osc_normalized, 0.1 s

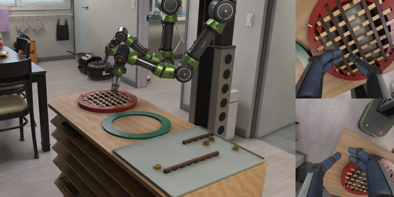R 380 -402 973, 0 1 -100, -50 87 0, 17, tips 0 -17 145, 12 16 146, -12 16 146. L 526 -114 932, 15 -10 -98, -56 -83 -1, 17, tips 0 18 145, 12 -16 147, -12 -16 146. Base. Camera 1501 1530 1527, -56 -76 -32, -81 58 3

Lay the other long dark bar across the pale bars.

[0.000, 0.000, 0.000, 0.000, 0.000, 0.000, 0.73, 0.000, 0.000, 0.000, 0.000, 0.000, 0.000, 0.000, 0.000, 0.000, 0.000, 0.167, 0.014, -0.005, -0.189, -0.122, 0.72, 0.000, 0.000, 0.000, 0.000, 0.000, 0.000, 0.000, 0.000, 0.000, 0.000, 0.000, 0.000]
